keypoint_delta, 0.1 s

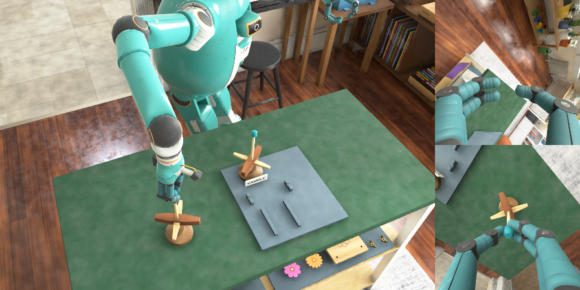R -115 853 604, 0 100 1, -39 1 -92, 4, tips 0 -12 145, 12 8 145, -12 11 146. L 492 802 1376, 52 81 -25, 77 -58 -28, 23, tips 0 21 130, 12 -19 131, -12 -19 131. Base. Camera 1864, 0 74 67, 100 0 0

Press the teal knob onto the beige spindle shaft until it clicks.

R500502501498501496502501504t500519491i500486494m500485494 L500501500504497499497502501i500500500m500501500 B500500500
